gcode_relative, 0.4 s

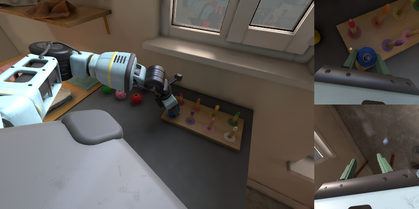R 312 -376 655, 48 0 -87, -87 1 -48, 60. L 536 309 799, 40 -16 -90, -35 -94 1, 51. Base. Head 46 46. Camera 186 58 1263, 49 50 -72, 72 -70 0

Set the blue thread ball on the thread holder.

T2 G91 G1 X0.2 Y-0.1 Z-0.6 A0.0 B0.0 C0.5 S64.0
